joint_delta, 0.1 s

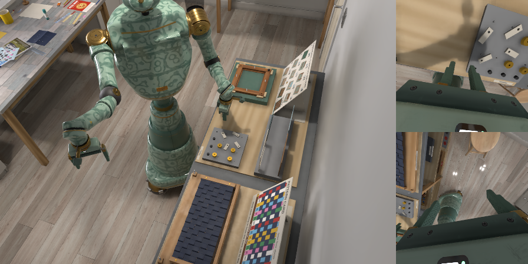R joints 75 -4 39 55 68 158 79, 576 -360 403, 0 1 -100, 0 -100 -1, 110. L joints -12 14 4 119 65 -135 110, 274 308 114, -1 0 -100, 83 -56 -1, 32. Torso joints 490. Base. Camera 1413 -76 1510, -61 12 -79, 26 96 -6

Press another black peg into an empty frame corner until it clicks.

L581449431443461473550500 B500500500
